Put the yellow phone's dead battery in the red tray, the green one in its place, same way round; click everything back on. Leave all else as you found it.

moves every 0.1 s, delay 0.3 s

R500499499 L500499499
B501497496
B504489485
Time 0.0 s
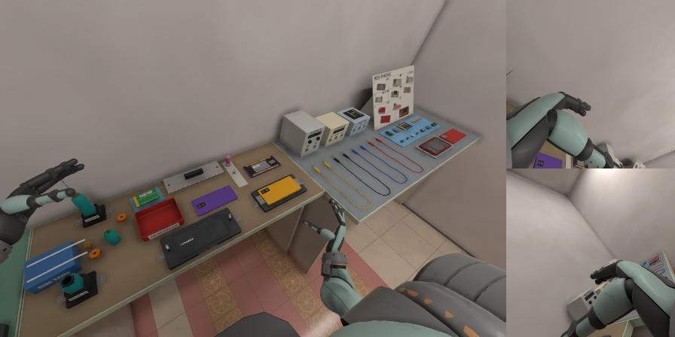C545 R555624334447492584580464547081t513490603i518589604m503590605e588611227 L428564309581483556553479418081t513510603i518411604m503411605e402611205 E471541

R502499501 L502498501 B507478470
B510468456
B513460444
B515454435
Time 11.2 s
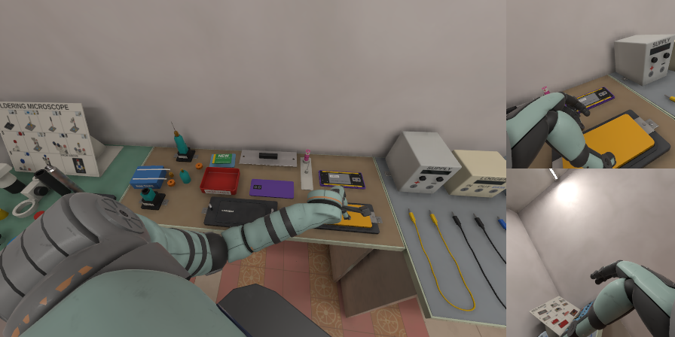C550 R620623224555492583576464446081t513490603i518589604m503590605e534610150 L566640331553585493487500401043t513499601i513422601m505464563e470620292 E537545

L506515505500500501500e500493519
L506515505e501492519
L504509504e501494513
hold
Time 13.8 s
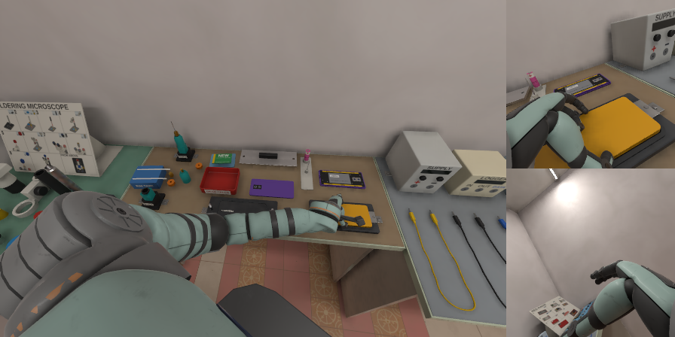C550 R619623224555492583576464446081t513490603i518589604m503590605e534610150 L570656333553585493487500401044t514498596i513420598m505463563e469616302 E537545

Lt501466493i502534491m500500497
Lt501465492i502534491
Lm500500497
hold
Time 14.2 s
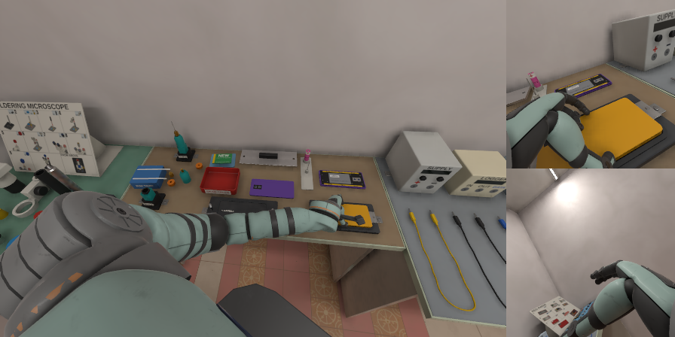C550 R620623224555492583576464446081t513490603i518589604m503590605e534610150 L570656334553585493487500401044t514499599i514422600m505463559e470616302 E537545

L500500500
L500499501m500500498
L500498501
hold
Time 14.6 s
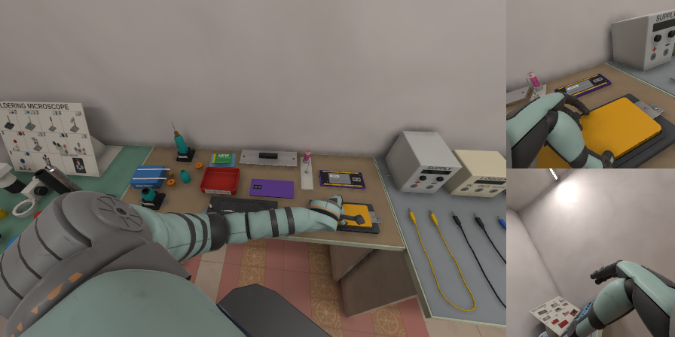C550 R620623224555492583576464446081t513490603i518589604m503590605e535610150 L570656334553584492487499401043t514497600i514421600m505463556e470616303 E537545

L500497501m500499498
hold
L499496500
L499495500
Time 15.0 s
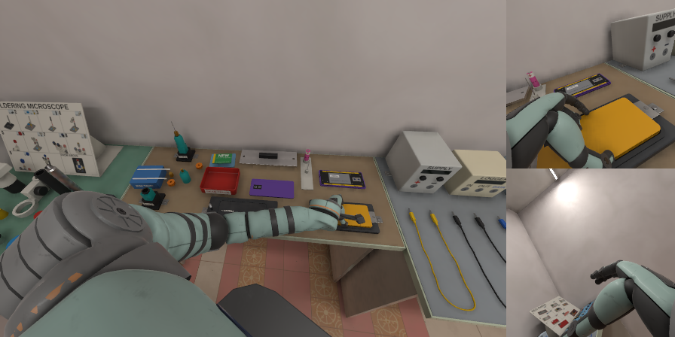C550 R620623224555492583576464446081t513490603i518589604m503590605e534610150 L570656334553585492487498401043t513497601i513421600m505462553e469616303 E537545

hold
L499494500
L499496501
L499497501
L499497501
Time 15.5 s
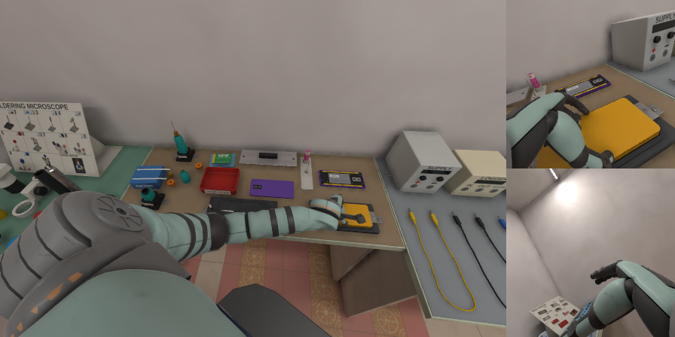C550 R620623224555492583576464446081t513490603i518589604m503590605e534610150 L570655334553585492487499401042t513496602i513421600m505462553e469616302 E537545

L499497501
L499496501
hold
L498496501
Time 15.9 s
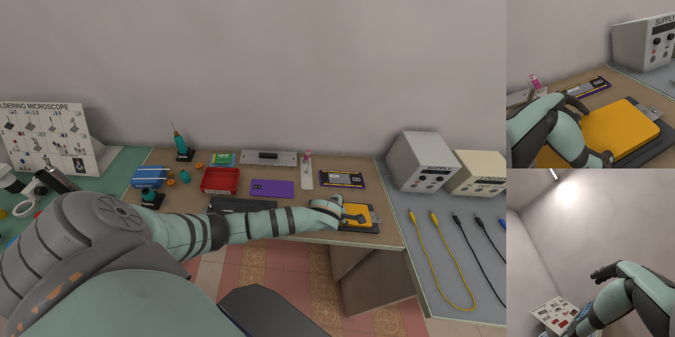C550 R620623224555492583576464446081t513490603i518589604m503590605e534610150 L569654334553585493487500401043t513496602i513421600m505462553e469616302 E537545

L498496501
hold
L499497501
hold
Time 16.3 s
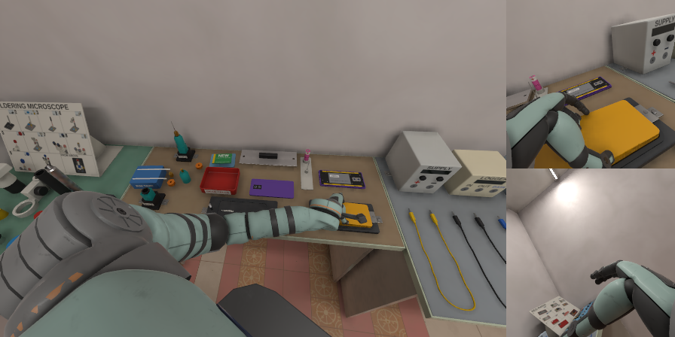C550 R620623224555492583576464446081t513490603i518589604m503590605e534610150 L569653334553585493487500401042t513496602i513421600m505462553e469616302 E537545

L498497501
hold
hold
L500498500
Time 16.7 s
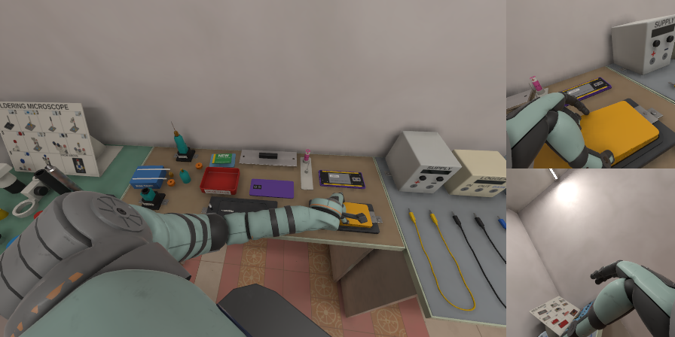C550 R620623224555492583576464446081t513490603i518589604m503590605e534610150 L570653334553585493487500401042t513496602i513421600m505462553e469616302 E537545

L501497500
L501496500
L501495499
L500491499
L498487500e498498503
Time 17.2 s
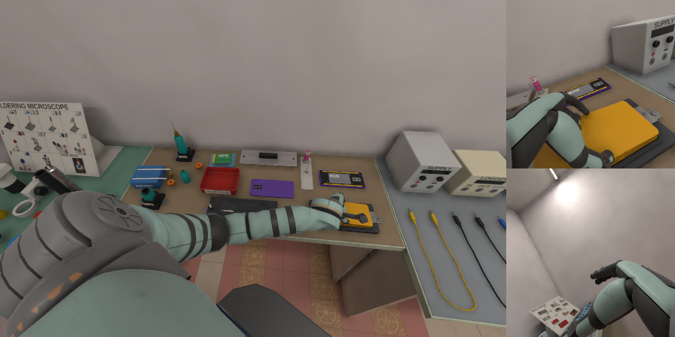C550 R620623224555492583576464446081t513490603i518589604m503590605e534610150 L570652333553585493487500401042t513496602i513421600m505462553e470616302 E537545

L492481500500501500500t500469489i504538491
L483475501500502500500
L471475502500503500500
L461478503500504500500e462500507
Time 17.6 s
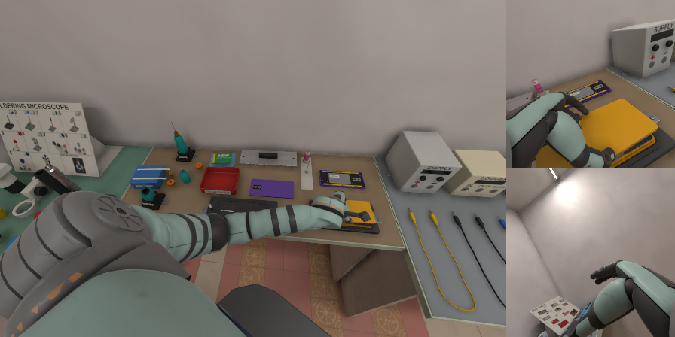C550 R620623224555492583576464446081t513490603i518589604m503590605e534610150 L570648333553585494488500401042t516495601i512420599m505462553e469616303 E537545

L453486503500504500500t497470490e453497508
L449495504500504500500
L448499504500505500500
L448499504500505500500
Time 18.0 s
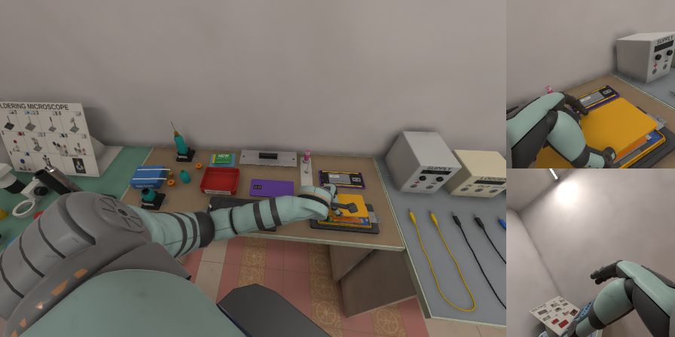C550 R620623224555492583576464446081t513490603i518589604m503590605e534610150 L556639334552585491483500401042t517495601i511420599m505462553e453616305 E537545

L449499504500504500500e445480502
L449500504499504500500e445475502
L449499504499504500500t497470490e447470500
L449499504500504500500e449466497
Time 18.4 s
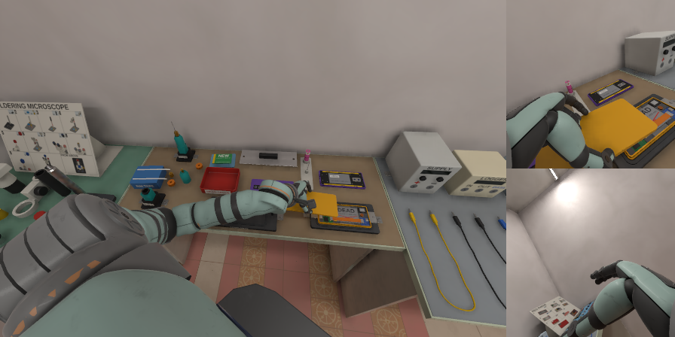C550 R620623224555492583576464446081t513490603i518589604m503590605e535610150 L534638336552585488476500403042t515495601i511420599m505462553e429610306 E537545

L449499504500504500500e452461495
L449500503500504500500e456457495
L449500503500504500500e461454494
L452503504500504500500
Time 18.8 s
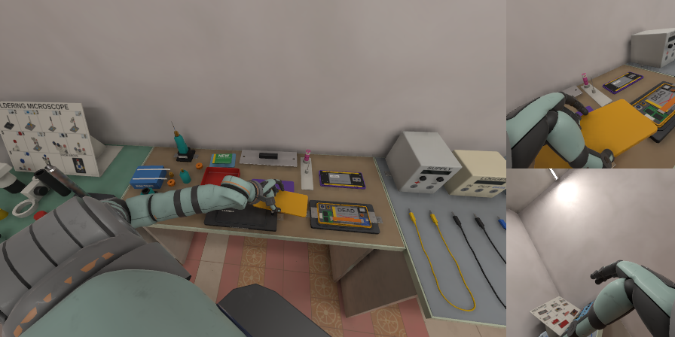C550 R620623224555492583576464446081t513490603i518589604m503590605e535610150 L511638338551585484470500404042t513496601i512420599m505462553e407595305 E537545

L461514504500504500500
L472527502
L485531501500501501500
L496528500
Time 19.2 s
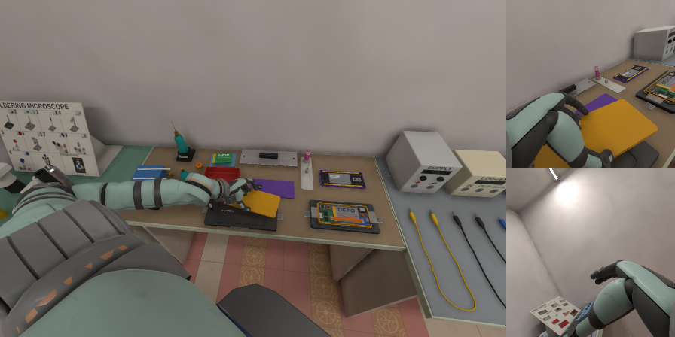C550 R620622224555492583576464446081t513490603i518589604m503590605e535610150 L490640340550584481465500407042t512495601i512420600m505462553e393578302 E537545

L501520500
L501512500
L500507499
L501504499t499470490i505539490
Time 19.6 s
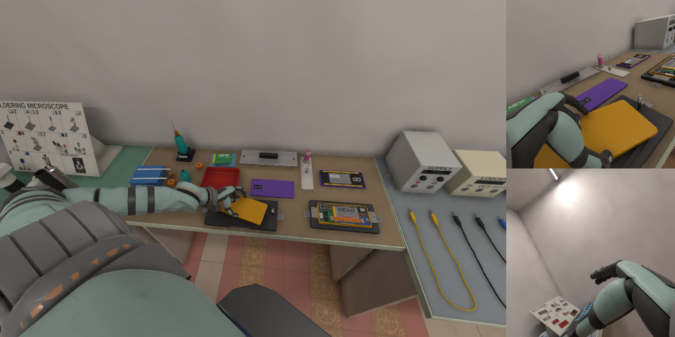C550 R620623224555492583576464446081t513490603i518589604m503590605e535610150 L484653340549585480463500407042t512495601i512420600m505462553e395583299 E537545

hold
L501502500
hold
hold
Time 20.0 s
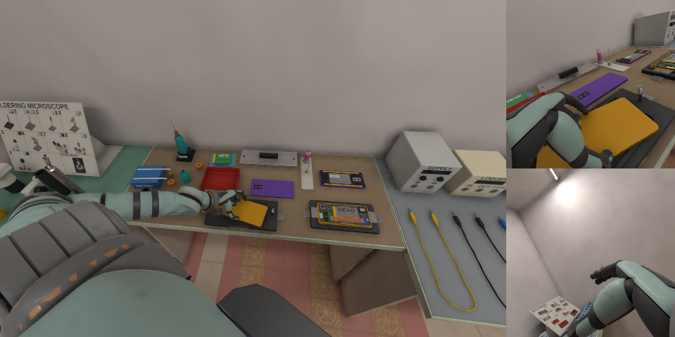C550 R620623224555492583576464446081t513490603i518589604m503590605e535610150 L484656340549585480463500407042t513495601i513419600m505462553e395584300 E537545

L502500499t497476494i502531495
L502499499t499492499i501511500
L501497500t500500501i500500501
L501495500t501502502i500498502
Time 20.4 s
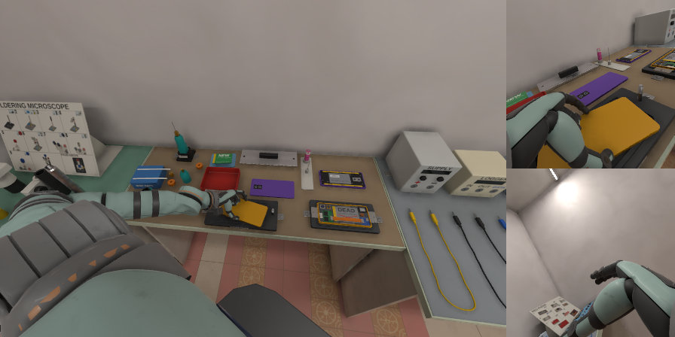C550 R620623224555492583576464446081t513490603i518589604m503590605e535610150 L484656340549585480463499407042t514495601i514419600m505462553e395584300 E537545

L501490499t501502502
L501488499t500502501i499499502m500501502
L500491500t499503500i499501502m500501506
L500496500i499502501m500502506
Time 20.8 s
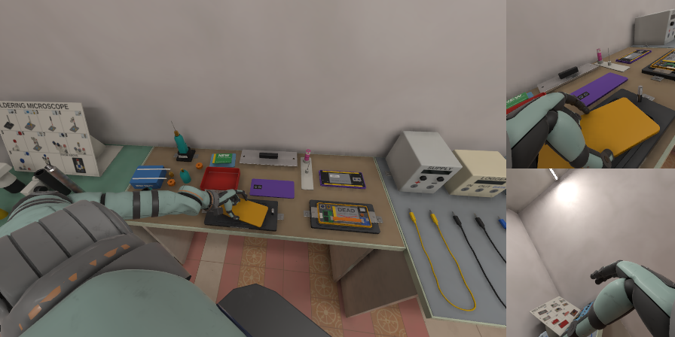C550 R620623224555492583576464446081t513490603i518589604m503590605e535610150 L484654340549585480463500407044t514496602i514418601m505462553e395583299 E537545

Lt499503500i499502501m500501506
Lm500500504
Li500501500m500499503
Li500501500
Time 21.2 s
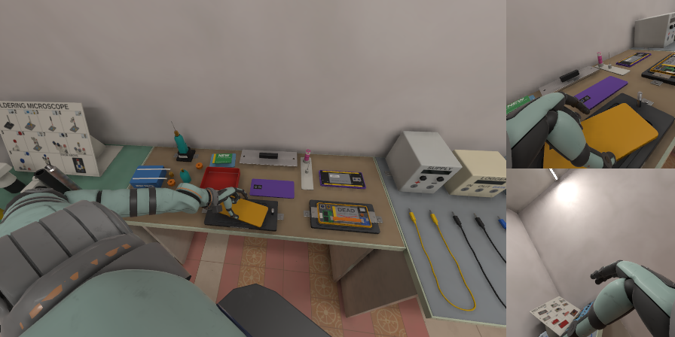C550 R620623224555492583576464446081t513490603i518589604m503590605e535610150 L484652340549585480463500407045t513499603i513418603m505464558e394582300 E537545

L501499499
hold
L501499500
hold
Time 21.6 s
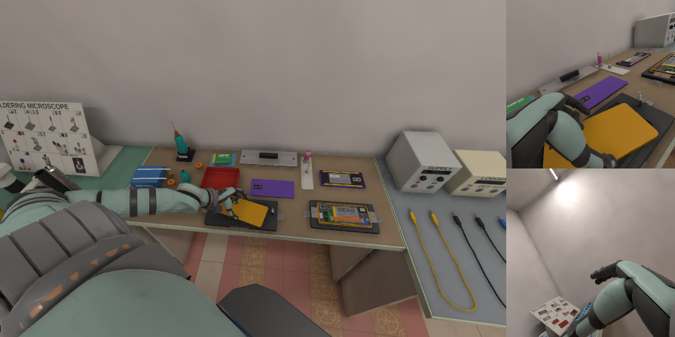C550 R620623224555492583576464446081t513490603i518589604m503590605e535610150 L484652340549585480463500407046t512501603i513420603m505463562e394582299 E537545

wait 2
L504491499t500497496i500506494
L508482498500499500500t500492490i500511488
L514474498500498500500t500489488i500511489
L521470497500498500500t501490491i501510494
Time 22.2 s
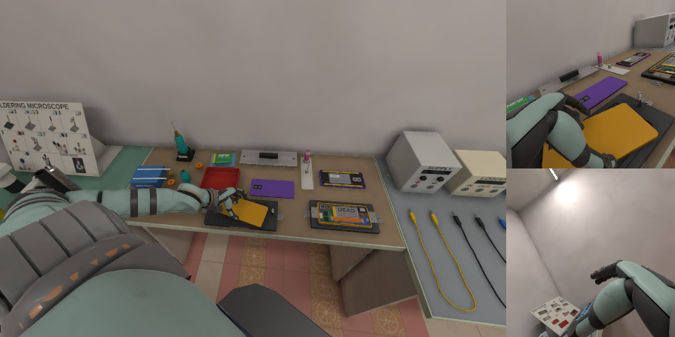C550 R620623224555492583576464446081t513490603i518589604m503590605e535610150 L484652340549585480463500407046t513500603i513420603m505463562e394582300 E537545

L532472496500497500500t501491495i501510498
L542477494500496500500t501490499i501511500e523526510
L548485493500496500500t501489500i501506500
L551493493500496499500i501505500
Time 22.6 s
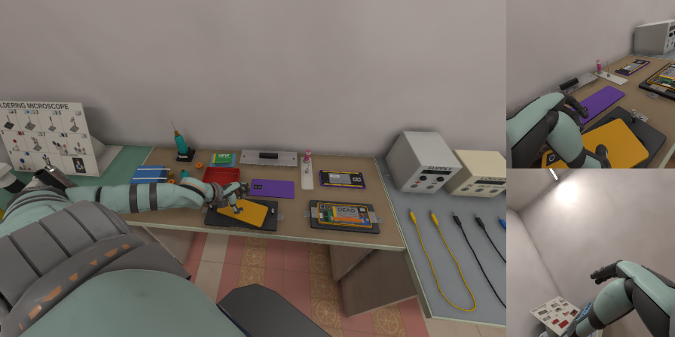C550 R620623224555492583576464446081t513490603i518589604m503590605e535610150 L492641339550585482466500406027t513488591i513435592m505463562e397584302 E537545

L551497493500495500500t501495500i501504500
L551498493500495500500t500499500i500503499
L551498493500496500500t500496497i502511495m500500499
L550499493500496500500t500501500i500501500m500500501e554525501
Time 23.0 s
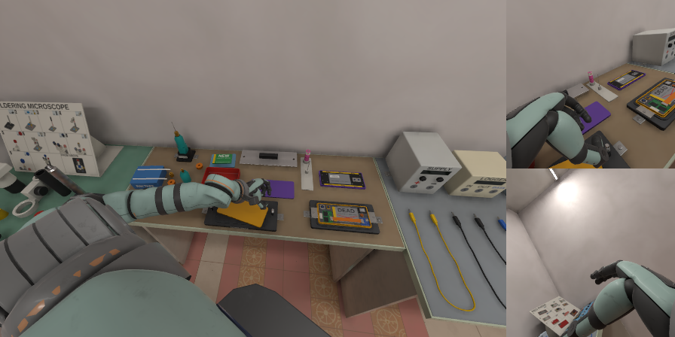C550 R620623224556492583576464446081t513490603i518589604m503590605e535610150 L513636336551585485472500404011t514477591i515444592m505463562e414602305 E537545

L550500493501496500500t500498499i500503500m500501500e554520500
L549504493501496500500t500500501i499496502m500500501e553517496
L546514493500496500500e547513493
L540524494500496499500e539508492
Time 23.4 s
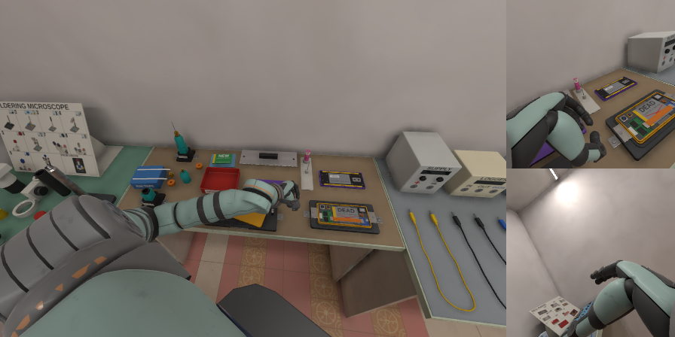C550 R620623224556492583576464446081t513490603i518589604m503590605e535610150 L535636333552585488478500402006t514475590i516450590m505463562e438614305 E537545

L529530496500497499500e527505492
L518532497500498500500e517504493
L510528498e510502495
L505520499500499500500e506501497
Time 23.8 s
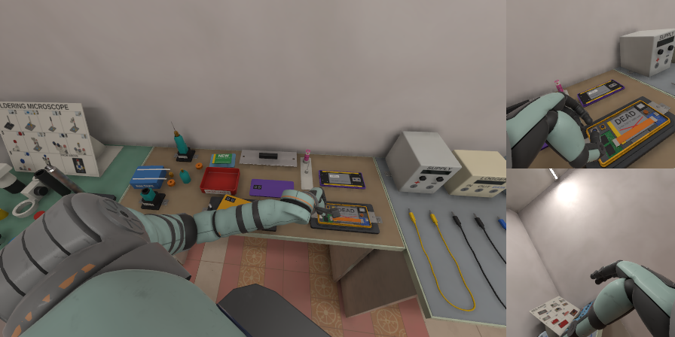C550 R620623224556492583576464446081t513490603i518589604m503590605e534610150 L555644331553585491484500401006t514474591i515447591m505463563e455618302 E537545

L501510500
hold
L499499500
hold
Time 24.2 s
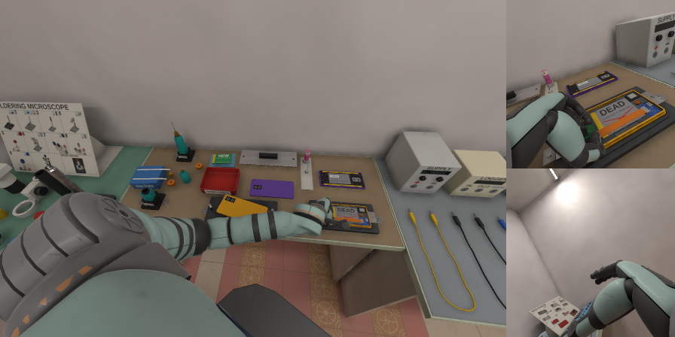C550 R620623224555492583576464446081t513490603i518589604m503590605e534610150 L559655330552585492486500401007t514474591i515447591m505463563e459618300 E537545

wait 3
L498498500
hold
L499499500
hold
hold
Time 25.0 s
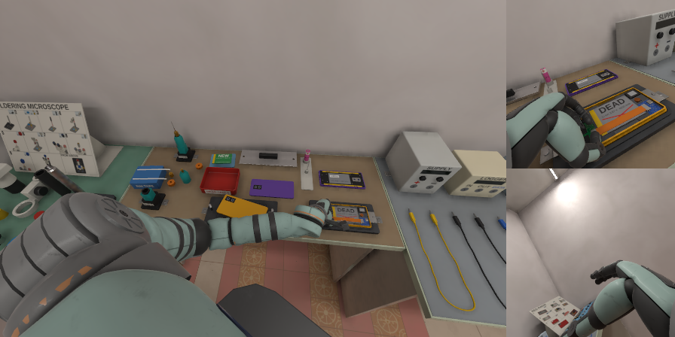C550 R620623224555492583576464446081t513490603i518589604m503590605e534610150 L559656330552585492486500401007t514474591i515447591m505463563e458618300 E537545

L500503500499501500500
L501507501
L501507502499501500500
L500505501
L499503500
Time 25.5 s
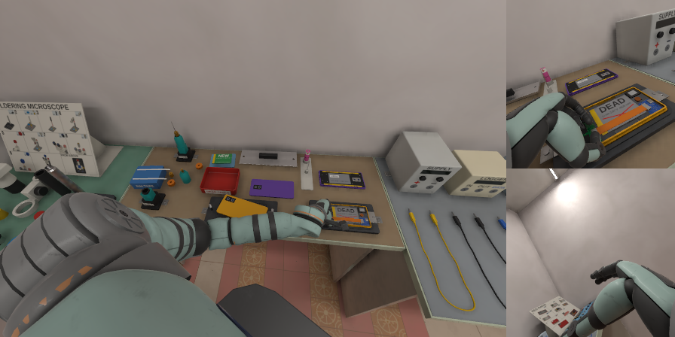C550 R620623224555492583576464446081t513490603i518589604m503590605e534610150 L559657330552585491485499401007t514474591i515447591m505463563e459618301 E537545

hold
hold
Lt498502501
Lt498498501i500502500
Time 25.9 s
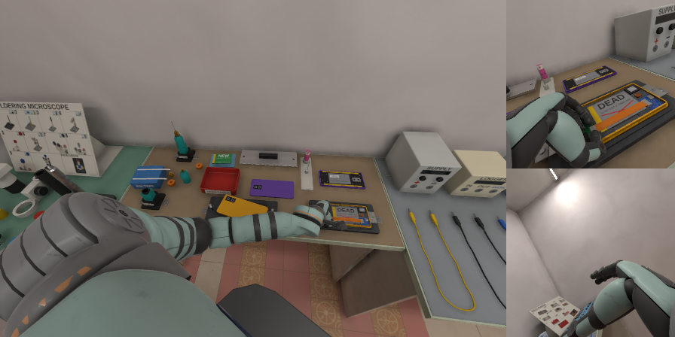C550 R620623224555492583576464446081t513490603i518589604m503590605e535610150 L560659331552585490484498401006t516473590i515447591m505463563e459618301 E537545

Lt499496501i501504500
Li501504500
Lt499502501i501505500
Lt499498499i500504498m500500499
Lt500490495i502510494m500500497
Lt501482490i503515489
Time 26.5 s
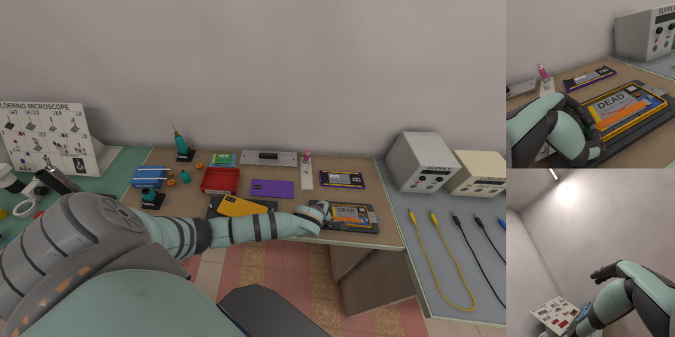C550 R620623224555492583576464446081t513490603i518589604m503590605e535610150 L560659331552585490484498401003t516472590i516449592m505463563e459618302 E537545

Lt501480489i503517488m500500497
Lt501480488i503518487m500500497
hold
Lm500500497
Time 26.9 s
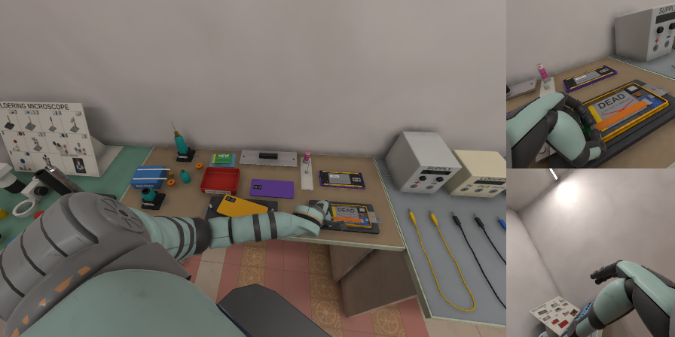C550 R620623224555492583576464446081t513490603i518589604m503590605e535610150 L559659331552585490484498401003t516473590i516450592m505463560e459618301 E537545

L500500500
L500498500
L500494500m500500498
L499489500t502481489i504517488m500500498
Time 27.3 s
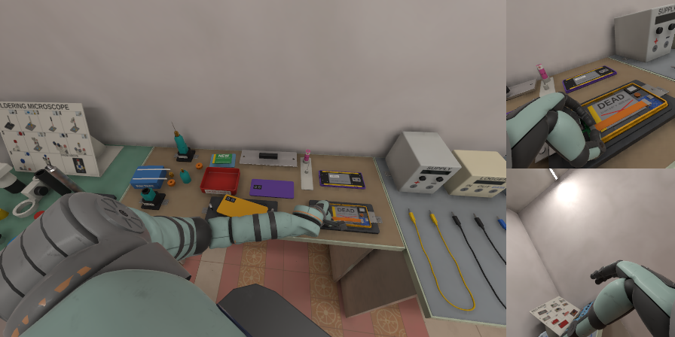C550 R620623224555492583576464446081t513490603i518589604m503590605e535610150 L560659331552585490484498401003t516472590i515450592m505463556e459618301 E537545

L499489500t501484491i503514490m500500498
Lt501488494i503511493m500500498
Lt501490495i502509495m500499498
hold
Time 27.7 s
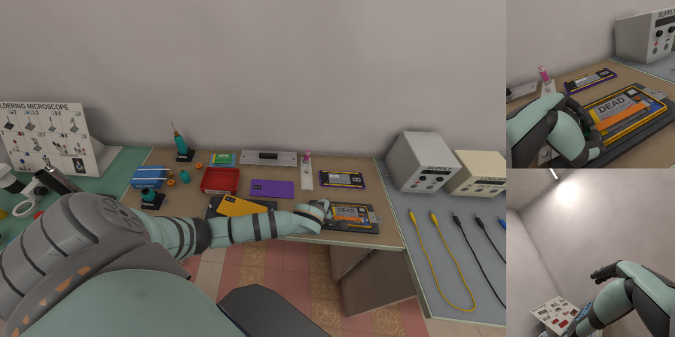C550 R620623224555492583576464446081t513490603i518589604m503590605e534610150 L559656331552585490484498401003t516472591i515450592m505463554e459618301 E537545

Lt501492496
Lt501493497i499507496
L500498500t501494497i500506497
L500497500t501495497i500505497
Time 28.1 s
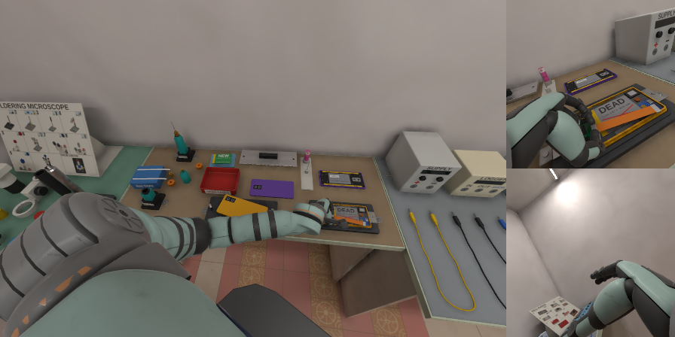C550 R620623224555492583576464446081t513490603i518589604m503590605e534610150 L559656331552585490484498401003t515472591i517450592m505462552e459618301 E537545

L499495500
L496488500t500496498i499504498m500500501
L491480501e491498505
L483473502500501500500i500503498e483496508
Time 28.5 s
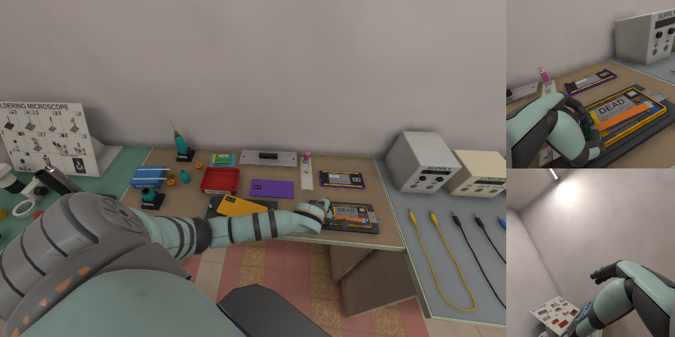C550 R620623224555492583576464446081t513490603i518589604m503590605e534610150 L559655331552585490484498401004t516472591i516450592m505462552e459618301 E537545

L475469504m500500501
L464472506500502500500t501495498i501504498
L456479507500502500500t501494497i501505497
L451488508500502500500i501506497m500500499e451487505
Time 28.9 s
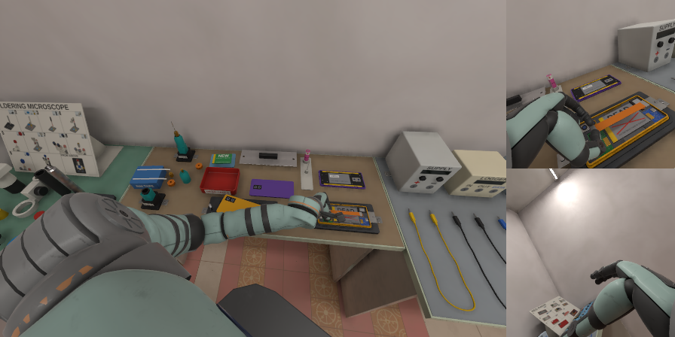C550 R620623224555492583576464446081t513490603i518589604m503590605e534610150 L552645332552585490484498401004t516472591i515450592m505462553e452617303 E537545

L449496509500502500500t500493497e447482505
L449499509t500492496i501507496e447478502
L449499508500502500500
L450499508500502500500i501507497
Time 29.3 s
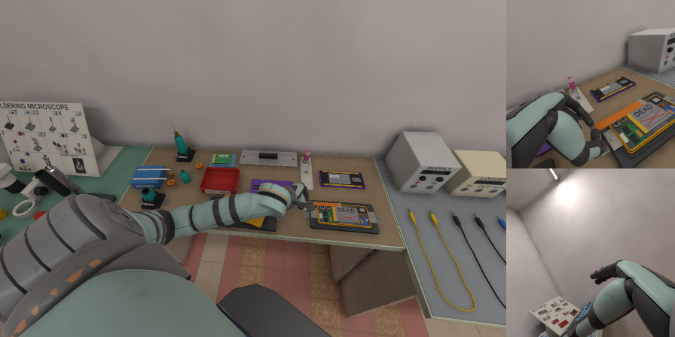C550 R620623224555492583576464446081t513490603i518589604m503590605e535610150 L532639335552585488480499402004t516472590i515450592m505462553e431611305 E537545

L450500508500502500500
L450499509500502500500
L450499509t500493497i501506497
L450501508500501500500i501507496
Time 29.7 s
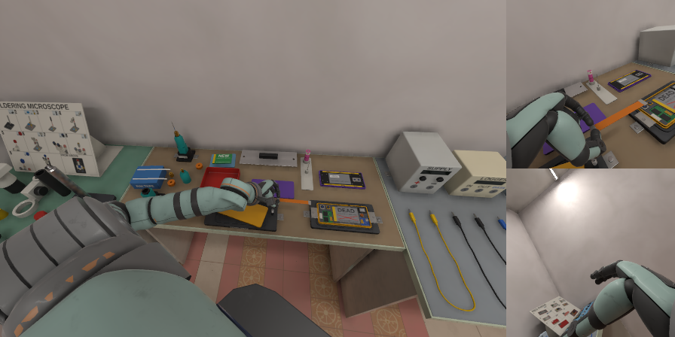C550 R620623224555492583576464446081t513490603i518589604m503590605e535610150 L510639339552585487478499403004t516472590i515450592m505462553e410599304 E537545

L451504508500502501500
L455513508500502501500
L461523507500502500500
L472529504
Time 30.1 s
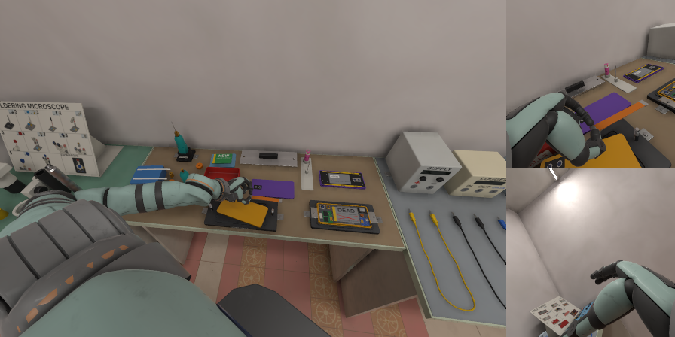C550 R620623224555492583576464446081t513490603i518589604m503590605e535610150 L488640343551585485475498403003t516472591i515450592m505462553e394581300 E537545

L483530502
L491524502
L496517501
L499510500
